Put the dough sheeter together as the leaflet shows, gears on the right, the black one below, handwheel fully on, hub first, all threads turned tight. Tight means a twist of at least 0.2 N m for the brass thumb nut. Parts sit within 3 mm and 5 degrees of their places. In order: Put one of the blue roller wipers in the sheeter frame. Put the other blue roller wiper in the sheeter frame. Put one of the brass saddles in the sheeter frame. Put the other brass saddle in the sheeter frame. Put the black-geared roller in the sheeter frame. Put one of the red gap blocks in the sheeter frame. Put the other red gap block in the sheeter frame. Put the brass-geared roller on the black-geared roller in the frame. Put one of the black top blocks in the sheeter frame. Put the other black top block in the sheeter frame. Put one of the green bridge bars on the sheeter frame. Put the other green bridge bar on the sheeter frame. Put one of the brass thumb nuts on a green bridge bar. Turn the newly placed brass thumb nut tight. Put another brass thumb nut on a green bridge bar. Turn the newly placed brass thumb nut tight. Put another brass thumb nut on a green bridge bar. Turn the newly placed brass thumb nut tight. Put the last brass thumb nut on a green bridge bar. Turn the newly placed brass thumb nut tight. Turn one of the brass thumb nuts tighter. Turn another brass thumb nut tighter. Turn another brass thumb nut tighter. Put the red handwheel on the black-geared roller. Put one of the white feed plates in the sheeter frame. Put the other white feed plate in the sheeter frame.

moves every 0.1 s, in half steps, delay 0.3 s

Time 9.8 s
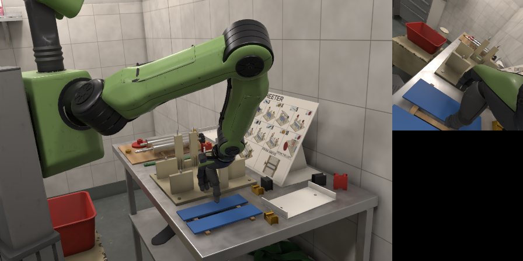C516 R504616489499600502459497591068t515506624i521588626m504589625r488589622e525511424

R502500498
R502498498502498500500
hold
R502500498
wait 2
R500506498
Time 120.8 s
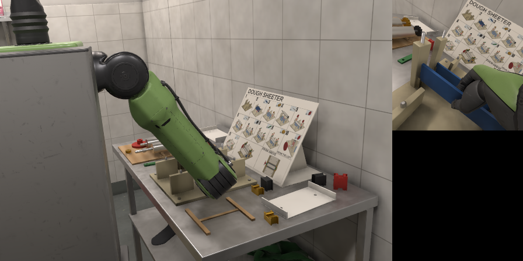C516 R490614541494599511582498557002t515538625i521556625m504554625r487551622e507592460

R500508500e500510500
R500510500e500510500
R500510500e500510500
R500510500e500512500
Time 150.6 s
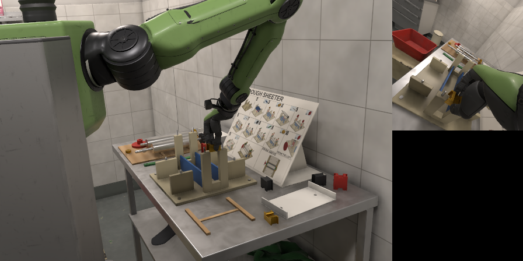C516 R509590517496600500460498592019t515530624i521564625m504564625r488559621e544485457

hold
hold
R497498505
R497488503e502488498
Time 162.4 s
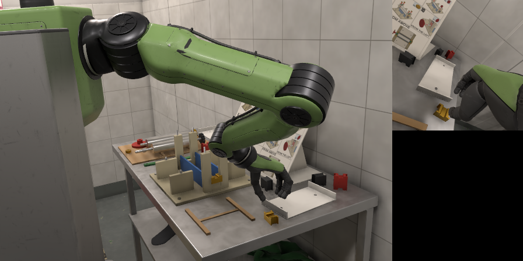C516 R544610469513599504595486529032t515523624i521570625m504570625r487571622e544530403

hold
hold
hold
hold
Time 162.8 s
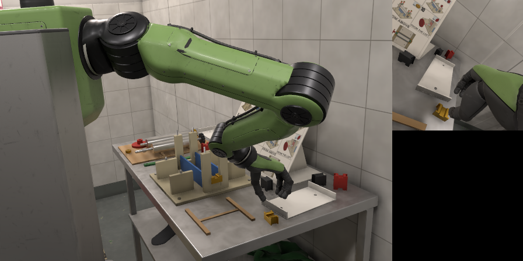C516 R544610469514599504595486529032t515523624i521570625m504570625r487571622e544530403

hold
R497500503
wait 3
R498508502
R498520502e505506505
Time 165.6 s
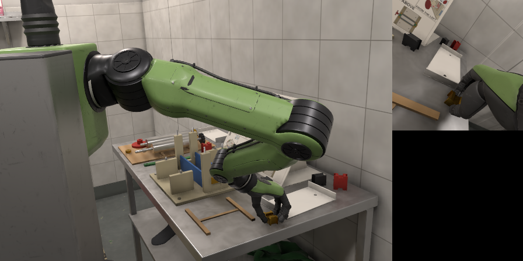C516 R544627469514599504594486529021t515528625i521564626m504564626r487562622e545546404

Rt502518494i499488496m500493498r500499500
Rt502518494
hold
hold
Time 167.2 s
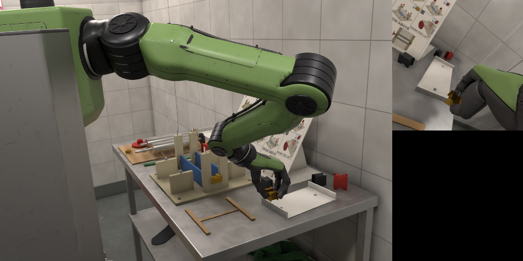C516 R544606469514599505594485530019t515530624i520563625m504564625r487558622e546524406

hold
hold
Rt501516495i500490497m501495498
Rt501514496i500491497
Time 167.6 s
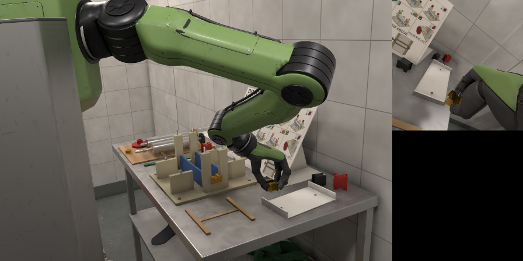C516 R544602469514599504595486529019t515530624i521563626m504564625r487558622e544521404

Rt501513496
R500498518500492498500t501512496i499492497m500496498
R505492542500484498500
R508488566501474496500t501515496
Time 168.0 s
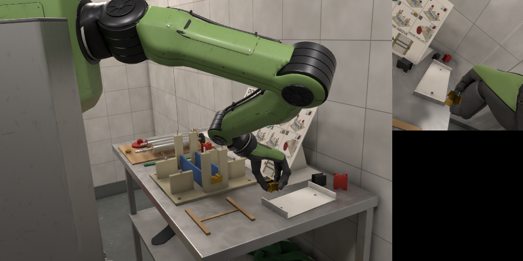C516 R544602469514599504594486530019t515530624i521563626m504564625r487558622e545521404

R511484579503468495500t502518495i500490497m500495498
R511478581503466493500t502519494i500489497
R509474580503464493500t502519494m500494498
R506470578505464493500
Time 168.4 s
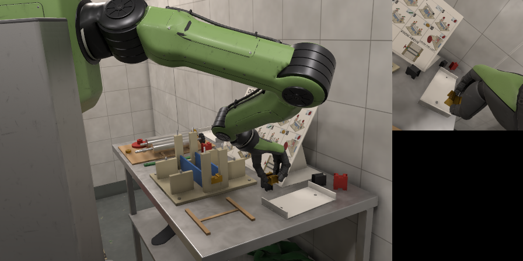C516 R547600481515599507587483546019t515530624i521563625m504564625r487558622e546521407

R506466578505466493500
R505466571504470491500t502518494
R503468561505474493500t502517495
R500476547503480495500
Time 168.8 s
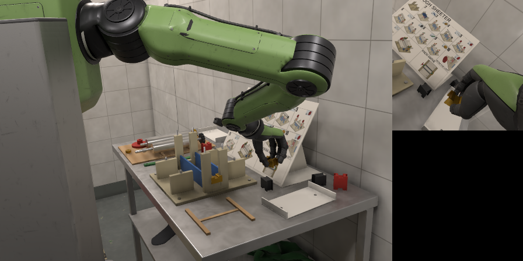C516 R549593497518597515571477567019t515530624i521563626m504564625r487558622e549517413

R497482535501484496500
R499490523
R499498513502498498500t501516495i499490497m500495498
hold
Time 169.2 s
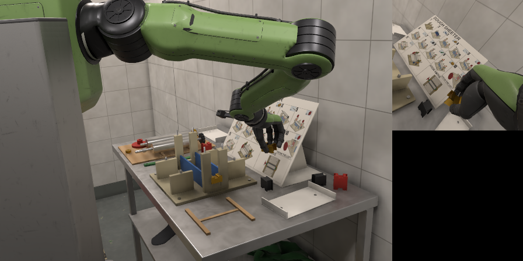C516 R550588506519596519559473576019t515530624i521563626m504563625r487558622e550512418

R497502505500500500500
Rt501515496i500490497
R495502507
hold
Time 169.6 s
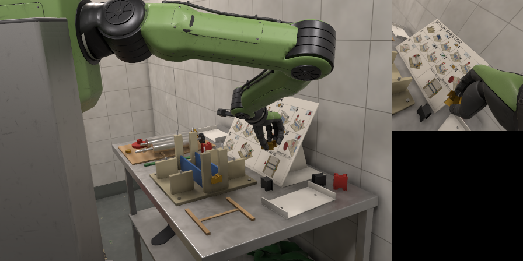C516 R551587507520596520557472577019t515530624i520563626m504563625r487558622e550512418

hold
B500500506
B500500519
B500500535
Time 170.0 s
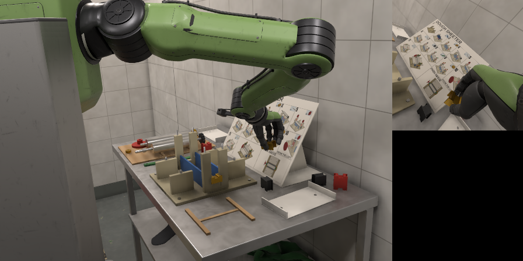C516 R550587507520596520557472577019t515529624i521563626m504563625r487558622e550512418

Rt501514496i500491497m501496499 B500500548
R494502509 B500500559
B500500566
B500500570
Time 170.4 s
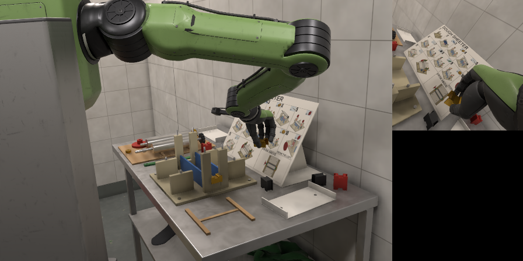C516 R544587516518596522551472581019t515529624i521563626m504563625r487558622e550512425

B500500570
B500500567
R497500503500500500500 B500500560
B500500549
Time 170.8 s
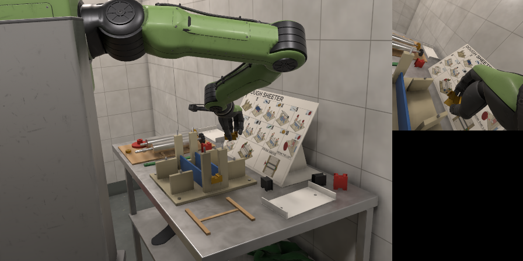C516 R522587539513596525534472590019t515529624i521563625m505564625r487558622e547512449

B500500536
B500500522
hold
R500500500
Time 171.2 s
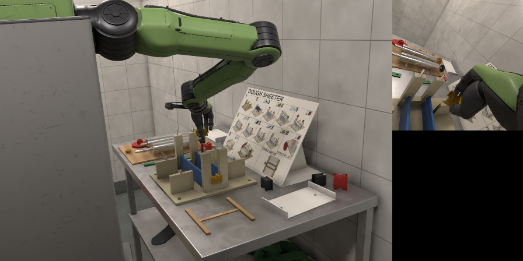C516 R499587555509596527518472594019t515529624i521563625m505564625r487558622e539512472

R500500500
hold
hold
R488488509500492500500
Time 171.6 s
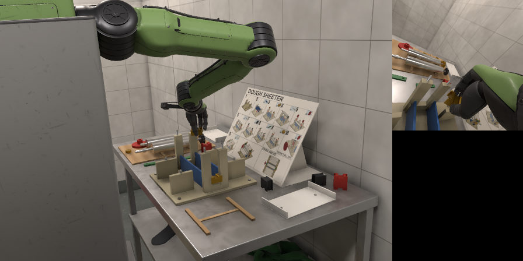C516 R496587556508596527515472595019t515529624i521563625m505564625r487558622e537512476

R477478519502482498500
R469474529500472498500
R467472536498466498500
R470476539496466499500t502515495
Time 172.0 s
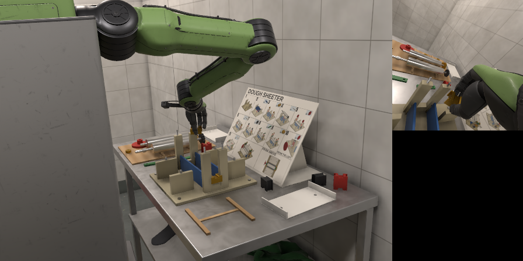C516 R494585558507596528509472595019t515529624i521563625m505564625r487558622e537508479

R475480538494466499500
R481488535490466500500
R485492528488468501500t502516495i499490497m500495498
R491498516486474501500
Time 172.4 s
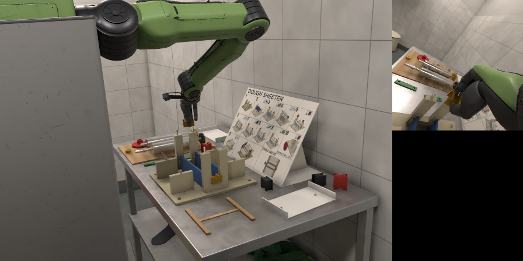C516 R488580566501597526484475595019t515529624i521563625m505564625r487558622e532493490

R495502507486480501500t502517495
R496506501490484500500
R498506498494488499500
R500502498496494499500
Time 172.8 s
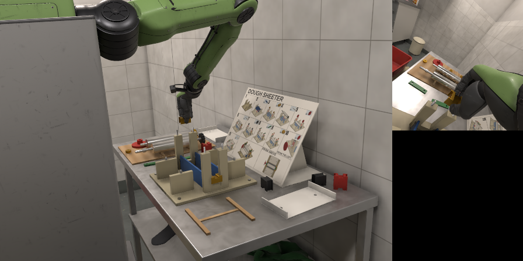C516 R485579570497599517466483593019t516530624i521563625m504564625r487558622e528486497

hold
hold
R500500500
hold
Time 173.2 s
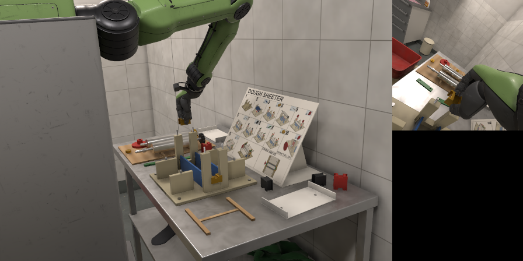C516 R485581570496599511459488591019t516530624i521563626m504564625r487558622e525483500

hold
R500500500
R500500500
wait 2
R498496500500496502500
R498494502500494502500
hold
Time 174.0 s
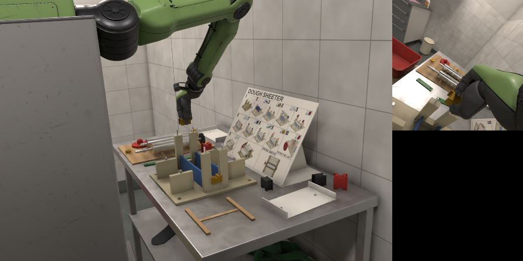C516 R485581570496599511460488591019t516530624i521563626m504564625r487558622e525483500

hold
hold
hold
R498500498
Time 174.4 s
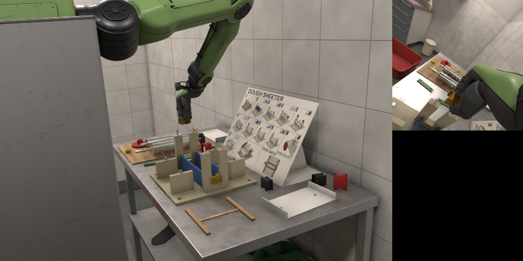C516 R485580570495599511457488590019t516530624i521563626m504564625r487558622e526483499

R498510498e500512500
R498526500e500530500
R500540502e498540500
R500546502e498542502
R498540500e500542500
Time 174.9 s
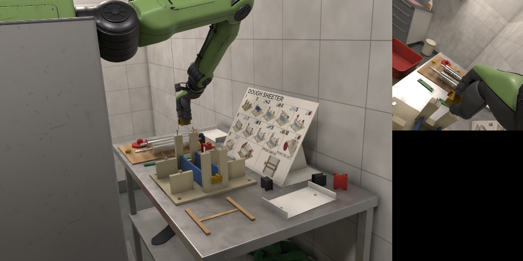C516 R485583570495599512457487590019t516530624i521563626m504564625r487558622e526486499

R498526500e500530500
Re500512500
hold
hold
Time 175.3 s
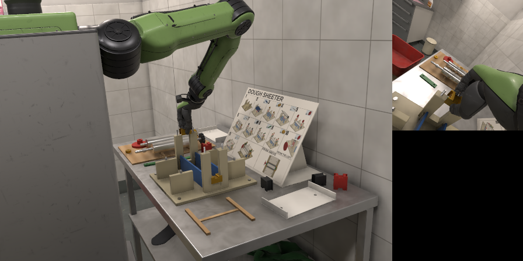C516 R485591570495599511457487590019t516530624i521563626m504564625r487558622e526495499

hold
hold
R500506500e500508500
R498520500e500522500
R498536500e498536500
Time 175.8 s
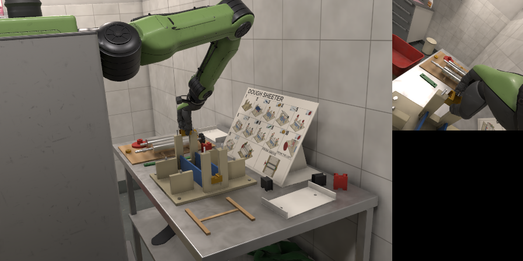C516 R485591570495599512457487590019t516530624i521563626m504564625r487558622e526495499

R498548500t501516496i500489497m500494498r501498499e498542502
R500554500r501494498e498544502
R500552500e498544502
R498546500t501515495i499491497m500496498r500495498e500544500
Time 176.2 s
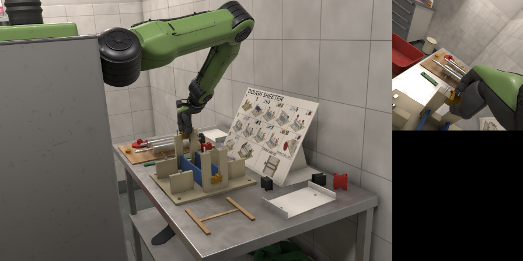C516 R485596570495599512457487590019t516530624i521563626m504564625r487560623e526499499

R498532498t500513496i499492497e503540497
Rt500511497i499493498e503520497
R500502498r501497499
Rt501514496i500491498
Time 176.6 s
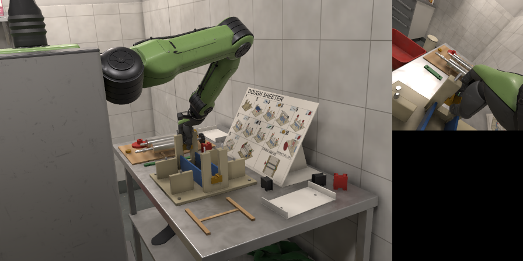C516 R485607570495599511457488590019t516529624i521563626m504563625r487560622e525511499

Rt501515495i500491497
Ri500490497m500495499
Rt501511497i500493498m500496499r500497499
Rt500503500i500498500m500499500r500499500
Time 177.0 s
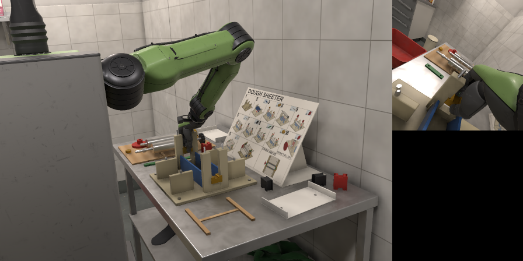C516 R485608570495599511457488590019t515529624i520563626m504563625r487560622e525511499

Rt500499500i500501500m500501499r500501500
Rt500498500i500502500m500502500r500502500
Rt500497500i500504500m500504500r500503500
Rt500496500i500505500m500505500r500505500
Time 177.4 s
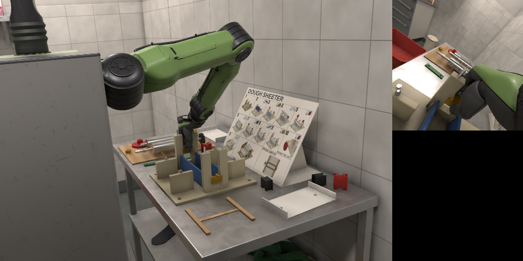C516 R485608570495599511457488590021t515528625i521563626m504564625r487560622e525511499

R500502500t500495500i500507500m500505500r500510499
Ri500504500
Rm500502500
hold
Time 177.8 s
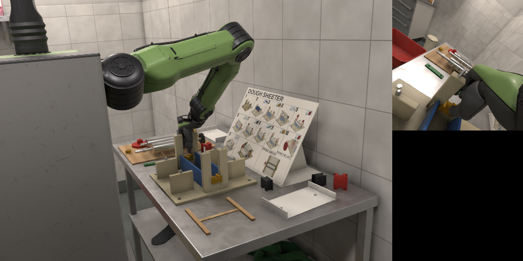C516 R485608570495599511457488590027t515525624i521567626m504568625r487564622e525511499

hold
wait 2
R500492500e502494498
R500478500e502480498
R502462500e503468497
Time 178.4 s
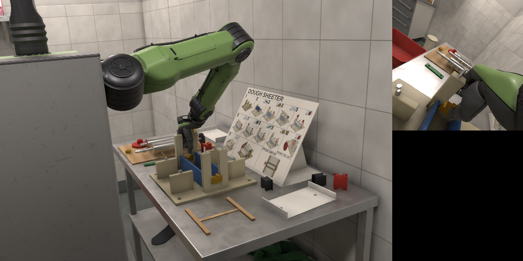C516 R485608570495599511457488590035t515522624i521571626m504571625r487572621e525512499

R502452498e503460495
R500442498e503456495
R500444498e502456498
R501450496e502458498
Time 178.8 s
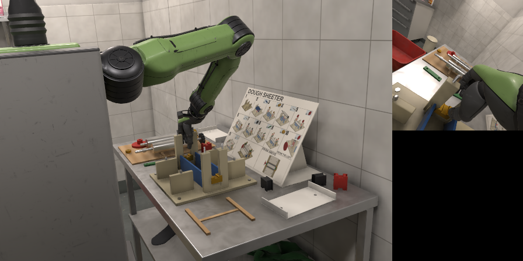C516 R485601570495599512457487590035t515522624i521571626m504571625r487572621e526505499

R501450496498500498500e502458498
R501450496e500456500
R503450495e500456500
R503452493e500458500
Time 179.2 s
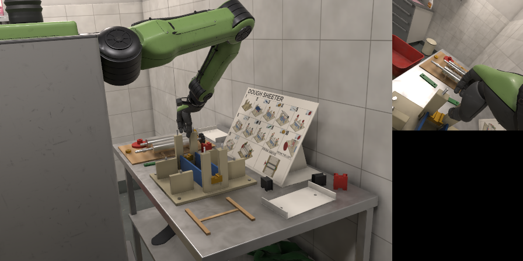C516 R485592570494599512457486589035t515522624i521571626m504571625r487572621e526497499

R501452496e500458500
R501456496e500456500
R501466496e498458502
R501480496e498476502
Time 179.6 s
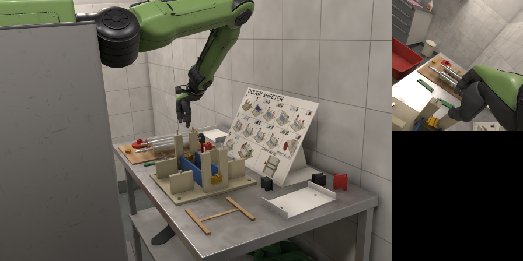C516 R485582570494599512457486589035t515522624i521571626m504571625r487572621e526487499

R500494500e500492500
hold
hold
hold
